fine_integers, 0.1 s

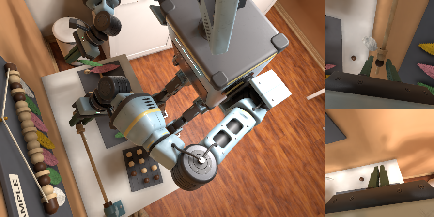R 507 -243 214, 78 -6 -62, -9 -100 -1, 5. L 575 5 219, 63 -5 -77, 77 -8 64, 36. Base. Camera 549 265 919, -34 -22 -92, -84 51 19
50674,-24271,21430,28040,-1285,13535,507,57488,533,21890,19048,17203,6311,3567,0,0,0

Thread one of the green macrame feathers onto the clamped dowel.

50926,-23692,21513,27874,-1249,13781,0,57133,592,22390,19047,17205,6315,3567,4,-4,0
